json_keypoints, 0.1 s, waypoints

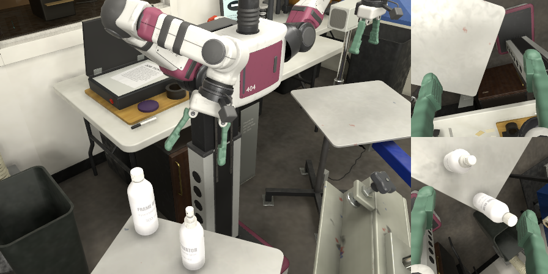R 290 -404 281, -1 -45 -89, -63 -69 35, 100. L 271 287 322, 0 0 -100, 0 -100 0, 100. Camera 766 -769 735, -63 52 -57, 65 76 -3
{"right": {"points": [291.0, -349.6, 388.1, 327.5, -362.2, 259.6, 251.7, -444.9, 302.2]}, "left": {"points": [270.7, 287.4, 441.8, 270.6, 227.4, 321.8, 270.7, 347.4, 321.8]}}

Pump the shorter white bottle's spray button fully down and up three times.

{"done": true}
